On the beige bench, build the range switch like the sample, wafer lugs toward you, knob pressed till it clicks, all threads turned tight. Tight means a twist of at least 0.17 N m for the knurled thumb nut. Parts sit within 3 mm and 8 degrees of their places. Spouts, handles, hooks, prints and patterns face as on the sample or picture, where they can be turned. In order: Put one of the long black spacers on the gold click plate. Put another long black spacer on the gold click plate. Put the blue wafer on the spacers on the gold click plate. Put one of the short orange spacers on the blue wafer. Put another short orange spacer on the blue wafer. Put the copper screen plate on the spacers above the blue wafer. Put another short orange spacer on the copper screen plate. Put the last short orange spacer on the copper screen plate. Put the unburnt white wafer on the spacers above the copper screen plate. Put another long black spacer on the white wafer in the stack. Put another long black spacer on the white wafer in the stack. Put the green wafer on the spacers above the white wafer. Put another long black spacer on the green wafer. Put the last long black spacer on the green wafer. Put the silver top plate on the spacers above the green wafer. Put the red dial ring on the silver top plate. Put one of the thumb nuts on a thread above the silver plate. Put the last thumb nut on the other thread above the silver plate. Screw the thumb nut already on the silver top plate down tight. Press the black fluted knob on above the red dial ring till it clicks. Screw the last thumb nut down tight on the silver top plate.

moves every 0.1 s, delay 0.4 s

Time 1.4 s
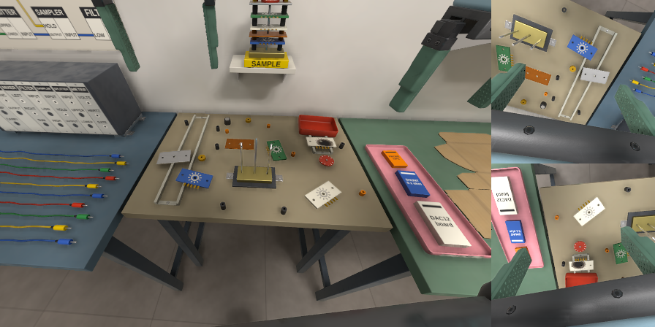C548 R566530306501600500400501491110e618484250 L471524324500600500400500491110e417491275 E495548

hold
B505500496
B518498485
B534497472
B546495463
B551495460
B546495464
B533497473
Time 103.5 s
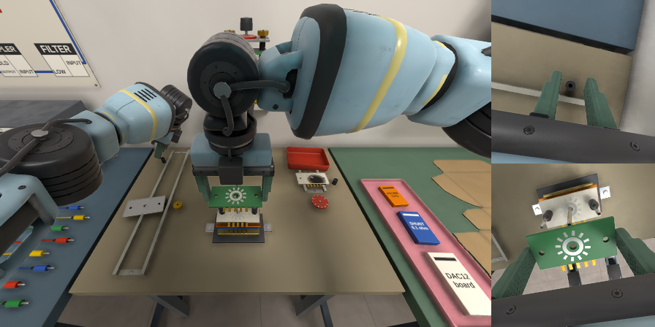C543 R495567302500600500600500499097e571518294 L421600372450586500499500600028e430544298 E500543

R500507501 L500502500500500500500
R500511500
R500514500
R500516500
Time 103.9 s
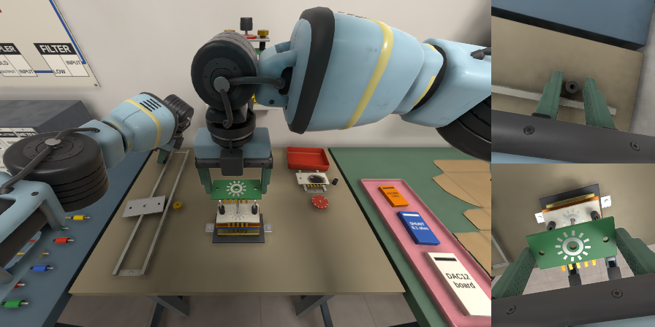C543 R495568306500600500600500499097e570518294 L421605372450587500500500600019e430547298 E500543

R500518500
R500522500
R500523500
R500518500
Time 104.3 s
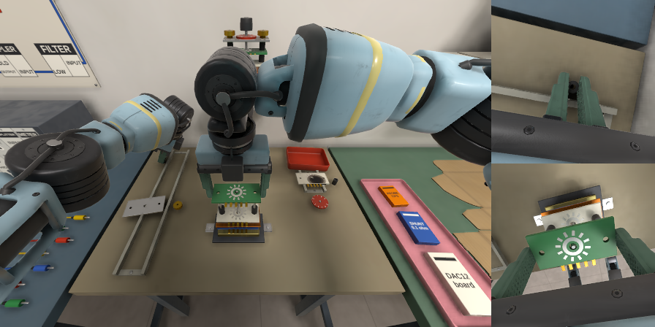C543 R495572307500600500600500499097e571521295 L421606372450587500500500600012e431547298 E500543

R500512500
R500506500
hold
hold
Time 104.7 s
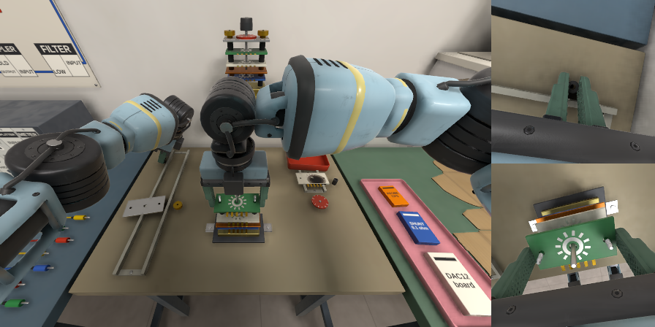C543 R495582307500600500600500499097e571526296 L421606372450587500500500600012e431547298 E500543

R500501500500500500511
hold
hold
hold
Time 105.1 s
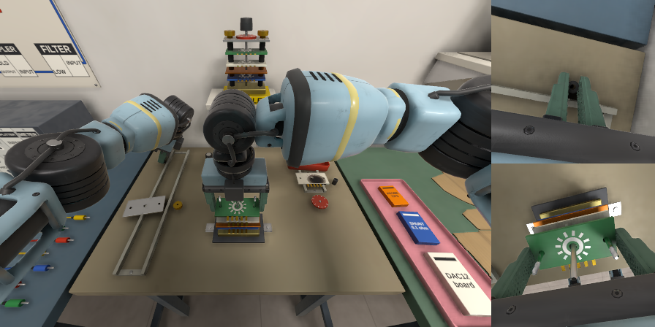C543 R495584307500600500600500499097e571527297 L421606372450587500500500600012e431547298 E500543

R500496500 L500498500
R500490498 L500492500
R500482496 L502486498500502500500
R501475494 L507482492500507500500
R502472493500501500500 L510481488500510500500
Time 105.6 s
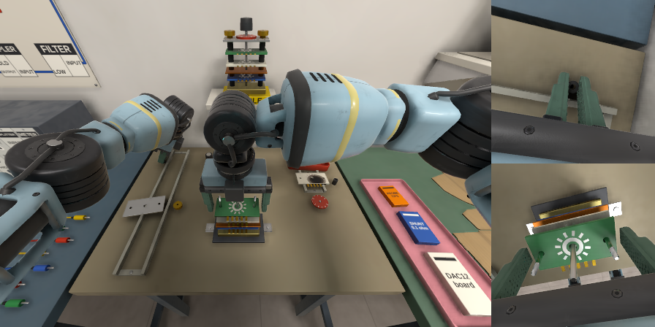C543 R495584307500600500600500499108e571527297 L421606372450587500500500600012e431547298 E500543

R506472495501504499460 L513482484500513500500
R515473502503510498460 L517485480500516500500
R522474506505515498460e515478491 L521487476500519499500
R529484513506519497460e520481490 L525486472500523499500
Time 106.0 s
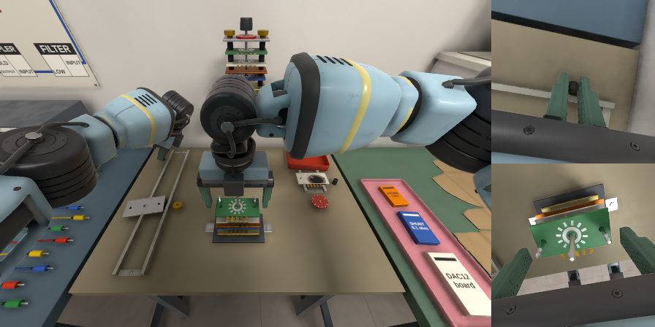C543 R495577305500600500600500499108e571523296 L422601370450586502504500600012e425543298 E500543

R538501523508525496460e525492492 L529484467500527500500
R544515530509529496473e527502494 L532483463499529500500
R546521532509530495500e523504495 L534482463499530500500
R545523531509529494500 L534483463499531500500
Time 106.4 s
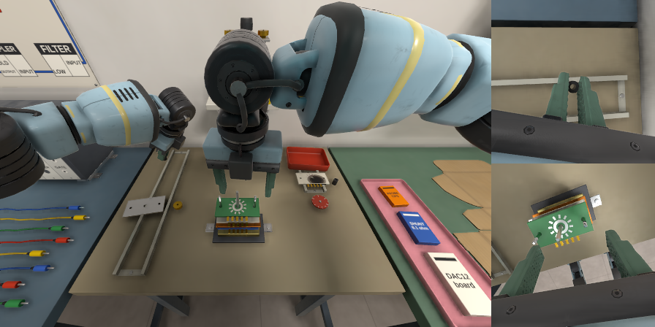C543 R502565306502600506598499482062e578514292 L431594361453587516531499595012e407533293 E500543

R544523531508528494500 L534483462499531500500e487485490
R544524530507528493500 L535483462499530500500e490484491
R545524530507528492500 L536483462500530500500e494486493
R545523529506529491500 L535483461500531500500e496489494
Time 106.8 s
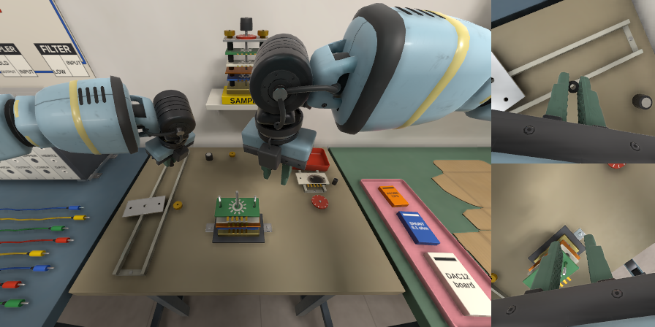C543 R519570316512598513585497448028e586514290 L443587347462586532564500577012e400528289 E500543

R544522528505529491500 L535482461499531500500e497489495
R544523527505527491500 L536483461499531500500e499488496
R545523526504526491500 L537482460499531499500
R544521521503522492500 L535484462500529499500
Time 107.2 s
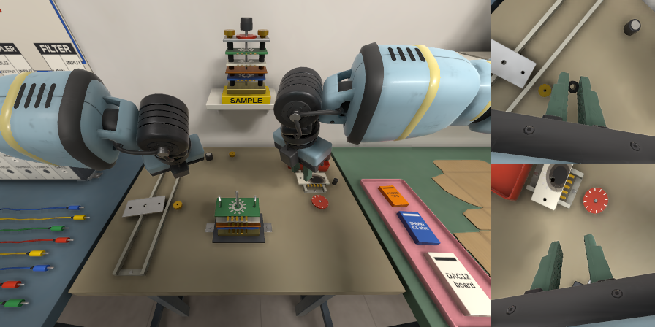C543 R540581331530594515551497414028e591519290 L459579329482586547593500536012e395520284 E500543

R542519514502515494500 L533486466500527500500
R535514508502508497500 L527491477499521500500
R524509504501504499500 L517499495499512500500
R514505502 L508503505
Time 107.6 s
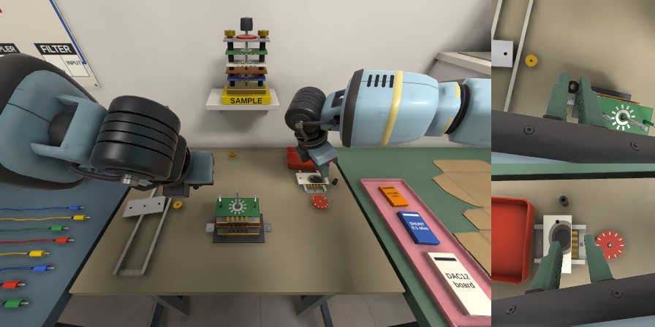C543 R557590341545589506516498401028e591524291 L473572314502587550600500497012e396517283 E500543

L503503505
hold
hold
hold
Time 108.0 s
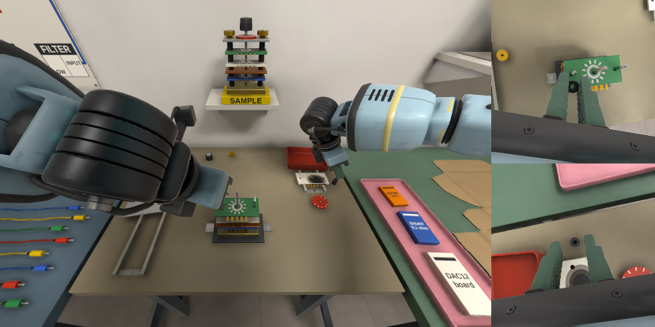C543 R573596346550587500500500400028e595529291 L484569305516587547594500466012e399516285 E500543

R500504500 L500500503
R501510499 L501501506
R501517499 L502502507
R501520500 L503502506
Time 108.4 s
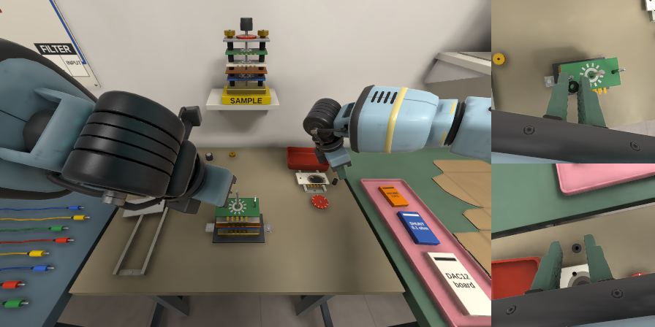C543 R573597346550587500500500400028e595529291 L485569306517587547594500466012e399516285 E500543

R500516500 L502504504e501500501
R500511500500499500472 L501507501e501501501
R499505500 L500509500e500502501
L500511499
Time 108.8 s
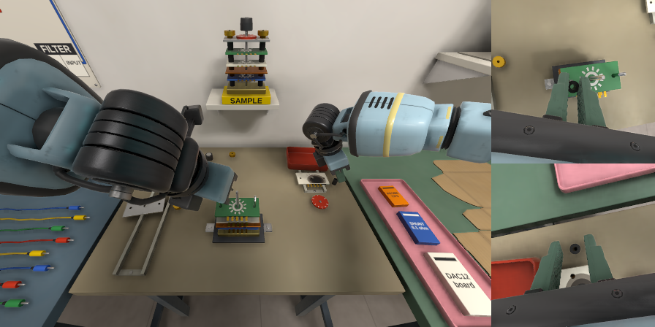C543 R574602345550587500500500400028e595532291 L485570308517587547594500467012e400517285 E500543

L500512500
L500512500
L500512500
L500512500
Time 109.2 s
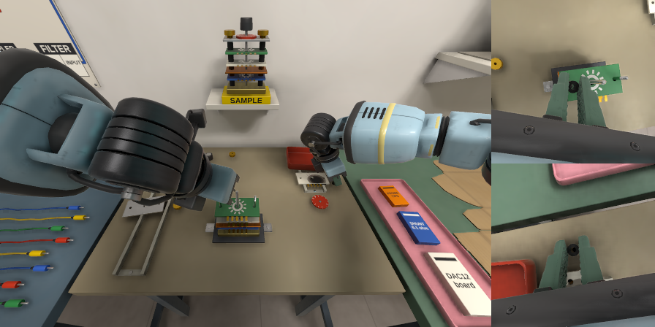C543 R574606345550587500501500400013e594534292 L485573309517587547594500467012e400518286 E500543

L500511500
L500509500
hold
hold
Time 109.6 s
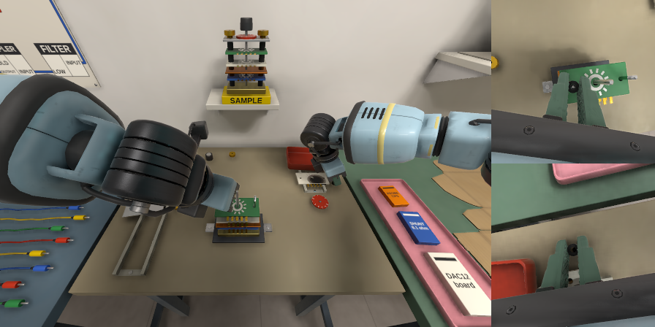C543 R574606345550587500501500400012e594534292 L485578309516587547594500467012e400521287 E500543

hold
L500501500500500500512
hold
hold
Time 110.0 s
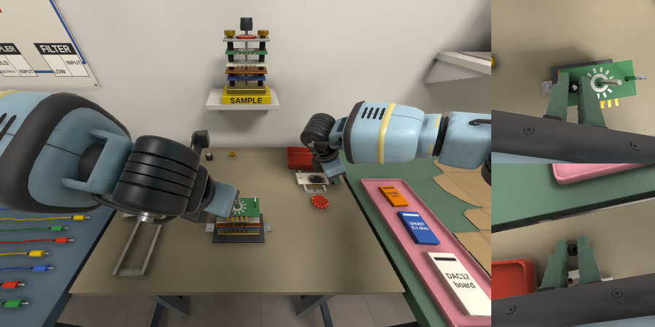C543 R574606345550587500501500400012e594534292 L485581309516587547594500467012e401522288 E500543

hold
R500499500 L500499499
R500494500 L498496495
R499487499500499500500 L495493490
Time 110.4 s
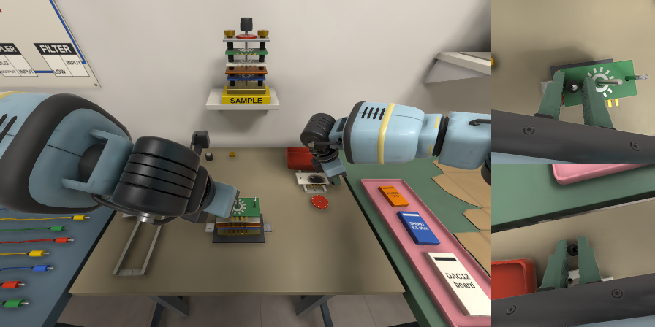C543 R574606345550587500501500400012e594534292 L485581309516587547594500467024e401522288 E500543

R491479494500494500500 L484490485498498500500
R481474488500487500500e503479495 L471491484497495501500e477491484
R469474481500480500500e502478495 L459500496494491501500
R462478476500475500500e500478495 L452510511492488502540
R459481474499473500500e498481496 L450517520491486502540
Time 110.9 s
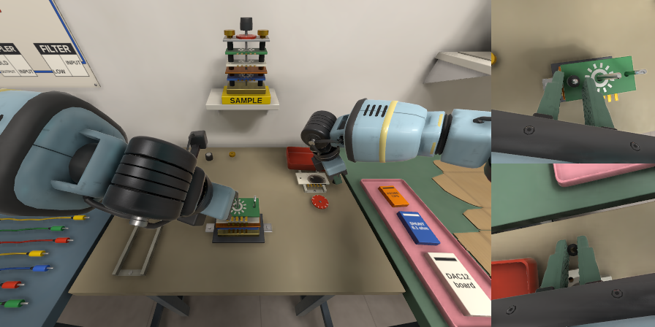C543 R573602345550587501503500400012e595531291 L484579306516587547594500467024e398521286 E500543

R458481474499473500500 L451518521491486502540
R458480473499473500500 L452517520491487501540
R457479473499472501500 L451517520491487501540
R457480473499472501500 L451517521491487501534e481510482
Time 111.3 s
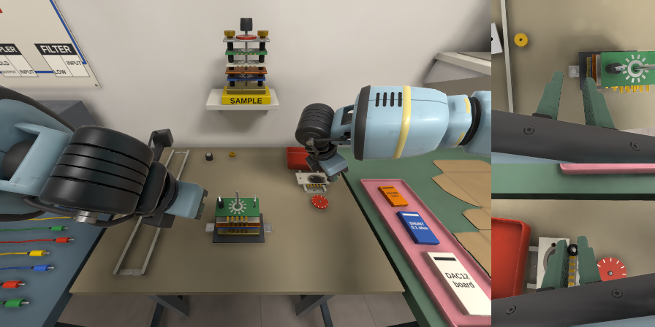C543 R562593338548586515529501404012e596523289 L469580305510590541598499478032e387522279 E500543

R457481473500473500500 L453517520492487500500e485508484
R456480473500473500500 L458518519493488500500
R456481472499472500500 L464519515493490500500
R456480472499472500500e483485499 L478517509496494500500
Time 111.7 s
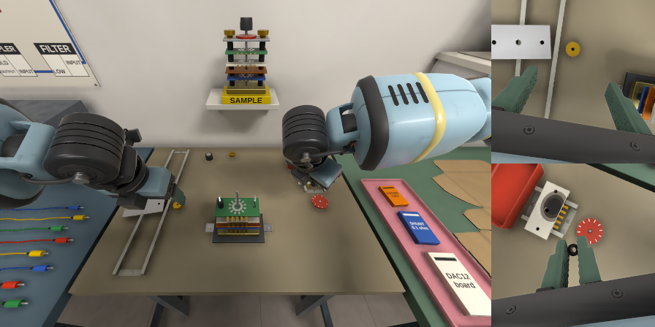C543 R543584326538587533565500424012e593516288 L448587314502595530600499498090e375528270 E500543

R457481473500473501500e482484498 L492514504
R459482475500474501500 L499508501500499501500
R464486479499477500500
R477494493499485500500 L501500500
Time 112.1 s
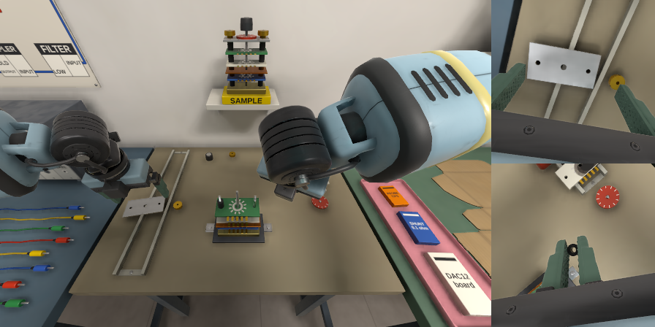C543 R523575313520587546592500462012e585509288 L428596322498598517599499517110e370533265 E500543

R490501506500494500500
R498504508
R500502503
L500500500
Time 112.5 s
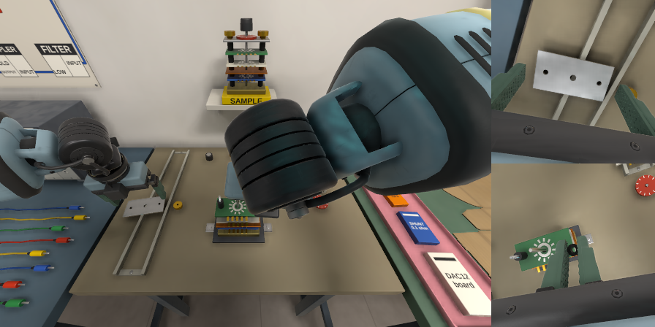C543 R506568303502587550600500497012e579505288 L427599322497599517598500518110e370534265 E500543

hold
L500501500
R501501503 L500504499
R501502506 L500507499
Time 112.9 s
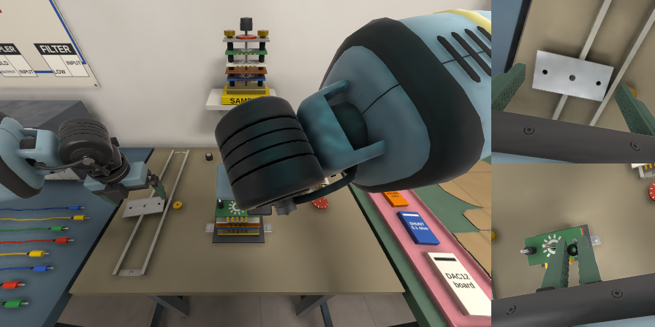C543 R505569305501587550600500499012e578506289 L427599322497599517598500518110e370534265 E500543

R500502507 L501512499
R500502507 L501515499
R500504504 L500513499
R500507501 L500508499500500499460
R500509500 L500504499500500500460
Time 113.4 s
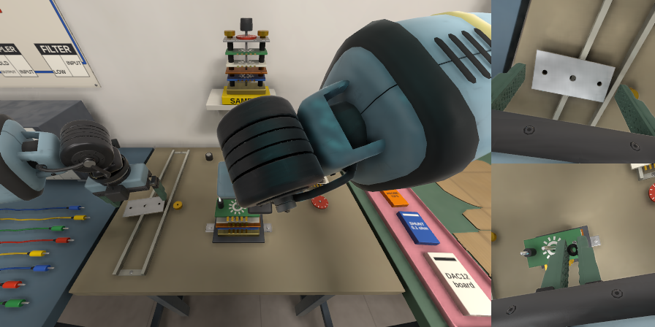C543 R505569307501587550600500499012e579507289 L427601322497598517598500518110e370535265 E500543

R500511500 L500502500500500500460
R500512500 L500502500500500500490
R500512500 L500502500500500500490
R500512500e498504502 L500502500500500500490
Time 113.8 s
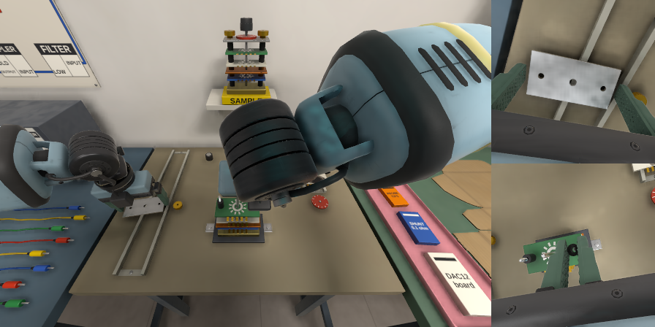C543 R505571308501587550600500499012e579509290 L428605322497599517598500518103e370537266 E500543

R500512500e498504502
R500511500e498504502
R500509500
R500505500
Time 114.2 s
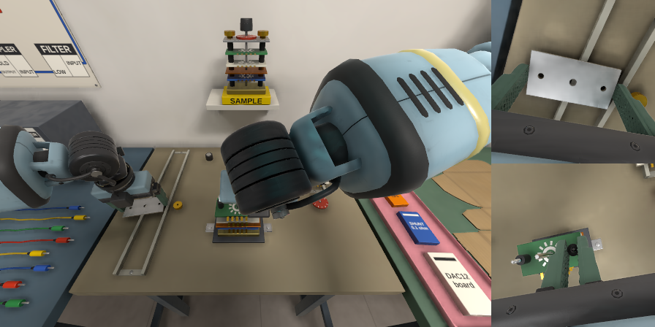C543 R505576308501587550600500499012e578511291 L428605322497599517598500518103e370537266 E500543

hold
hold
R500501500500500500512
hold
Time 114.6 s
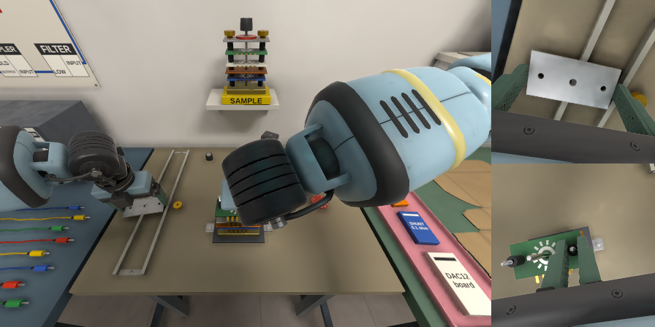C543 R505581308501587550600500499012e577513292 L428605322497599517598500518103e370537266 E500543

hold
hold
R500498497 L500498500
R500494492 L500493500
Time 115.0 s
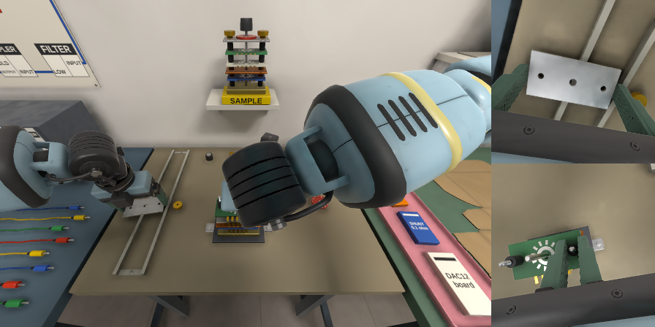C543 R505581308501586550600500499024e577513292 L428605322497599517598500518103e370537266 E500543

R503490485499500500500 L504483499
R509488478498500500500 L511472496500501500500
R522495485495499500500 L521466493500502500500e508481506
R537509502492499500500e544509491 L531465490500502500500
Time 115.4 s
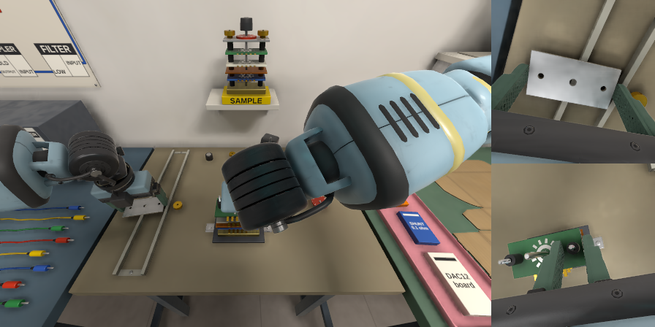C543 R505580307501587550600500499024e577513291 L428605322497599517598500518103e370537265 E500543

R548519515490500500537e554517488 L538466488500503501500
R550522519490500500500e556519484 L540465488500503500500
R549523518490500500500 L539467487499503500500
R549521518490500500500 L538468487500503500500
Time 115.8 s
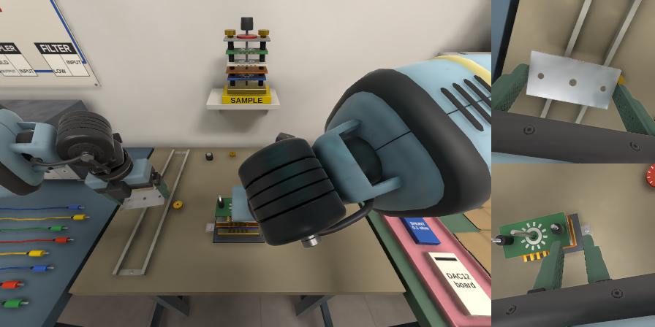C543 R512577301500589546600500500024e582510290 L434593319498598517599500516103e372532267 E500543

R549521519490499500500 L541470487500503500500
R548522520490499500500 L543474486500503499500
R541521524492500499500e519513487 L545478485500503500500
R529519529494500499500e507508496 L546481485500504500500
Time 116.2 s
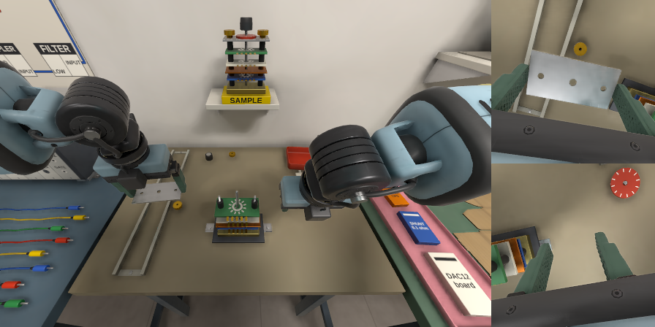C543 R532587308500595532600500500060e605519283 L451578314498598517599500512103e380523273 E500543

R517515529 L547485485499504500500
R507511522499500500500 L548488484499504499500
R501505513 L545493485500503499500
R500501506500500500500 L540499487500503499500
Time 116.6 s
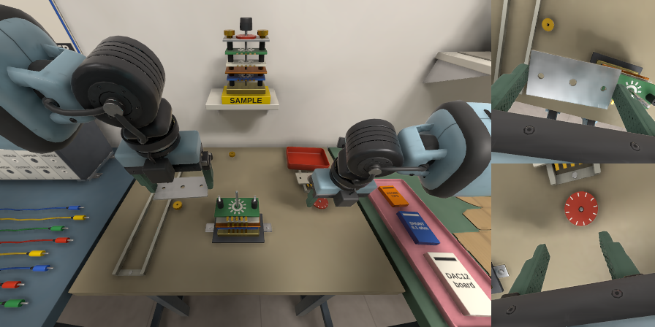C543 R552597320500598518600500500061e618528275 L472567307498598518600501507103e397513283 E500543

R500500501 L528506490
L514511495500501500500
L503511499e504501501
hold
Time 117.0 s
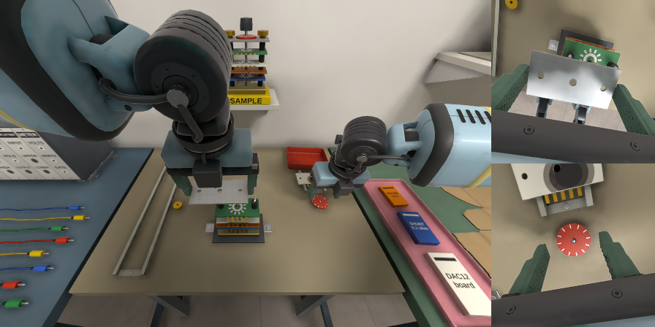C543 R554600327499599517600500501061e617530277 L491564301500599517600500502103e414509288 E500543

hold
hold
hold
R499503500 L500500503
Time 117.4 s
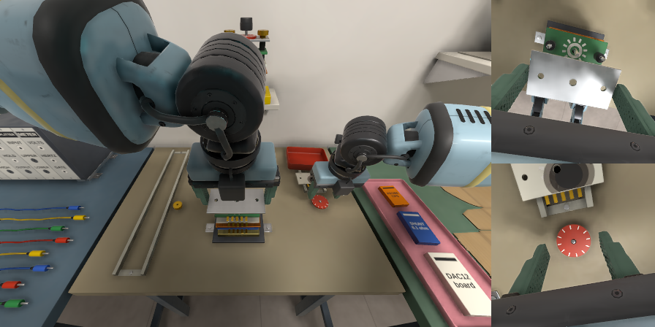C543 R554599326499599517600500501061e617530277 L494567300500599517600500501103e418509289 E500543

R499507500500501500500 L500500508
R499511500 L500500513
R500513500500501500500 L500500517
R500511500 L500500515501501500500
R500508500500501500460 L500501510
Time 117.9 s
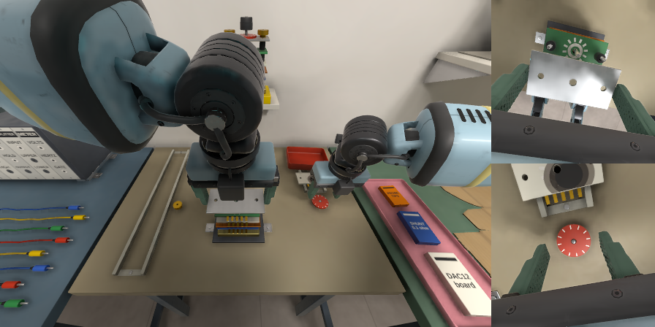C543 R554600326499599517600500500061e617530277 L494567301500599517600500501103e418510290 E500543

R500504500500500500460 L500504504
R500501500500500500460 L500508501
R500500500500500500460 L500511500
R500500500500500500490 L500513500
